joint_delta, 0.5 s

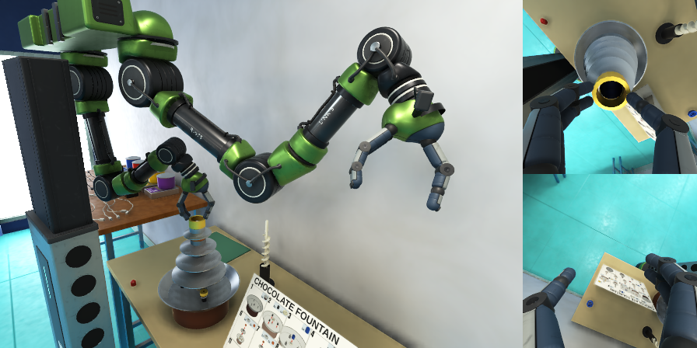R joints 75 52 92 -19 -108 147, 139 -826 668, -52 -4 -85, -38 91 19, 97, tips 0 -58 146, 12 56 147, -12 56 147. L joints -73 3 122 -17 -89 -159, 232 -176 393, 0 1 -100, 68 -74 0, 45, tips 0 32 146, 12 -30 147, -12 -30 147. Torso joints 800. Base. Camera -315 -952 810, 72 63 -28, 66 -75 2

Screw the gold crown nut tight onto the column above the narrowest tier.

R499500502499499500501t500499500i500501500m500501500 L449557422254312881499t500501500i500500500m500500500 B500500500
